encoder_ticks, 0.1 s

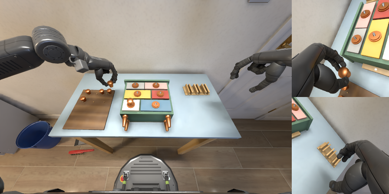R joints 147 88 -107 123 99 -81 19, 380 -344 230, 0 0 -100, 94 33 0, 55, tips 15 12 125, 24 81 125, 6 82 125, -10 40 66, -22 39 59. L joints 115 59 -96 117 92 -59 17, 464 169 150, 0 1 -100, -73 68 1, 20, tips 15 -27 124, 24 -63 125, 6 -62 125, -10 -41 57, -22 -41 51. Torso joints 212. Base. Head 0 46. Camera 132 0 470, 60 0 -80, 0 -100 0
3717,3049,835,3451,3170,1122,2259,55,15,12,125,24,81,125,6,82,125,-10,40,66,-22,39,59,3353,2725,956,3382,3095,1379,2242,20,15,-27,124,24,-63,125,6,-62,125,-10,-41,57,-22,-41,51,212,0,0,2048,2049,2570

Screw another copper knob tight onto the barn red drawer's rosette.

3717,3050,834,3451,3169,1122,2259,55,15,11,125,24,81,125,6,82,125,-10,40,66,-21,39,59,3405,2623,950,3435,2954,1280,2639,5,17,-41,121,23,-56,124,6,-55,123,-10,-42,56,-21,-41,52,212,0,0,2048,2049,2570
